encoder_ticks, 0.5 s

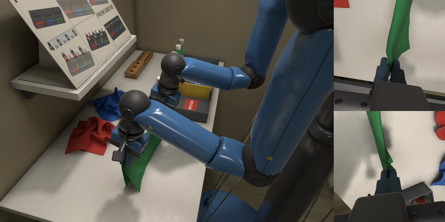R joints -33 -3 116 -7 -105 -49, 390 -47 135, 18 -3 -98, 97 -18 18, 3. L joints -5 -5 118 1 -102 -95, 432 182 135, 18 -3 -98, -97 17 -19, 10. Torso joints 767. Base. Camera 213 625 704, 17 -77 -62, -97 -24 3
1671,2009,3367,1963,857,1492,3,1994,1990,3387,2061,888,966,10,767,0,0,2048

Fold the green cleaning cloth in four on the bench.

1666,2022,3377,1916,853,1565,5,1993,2050,3348,2084,911,888,8,767,0,0,2048
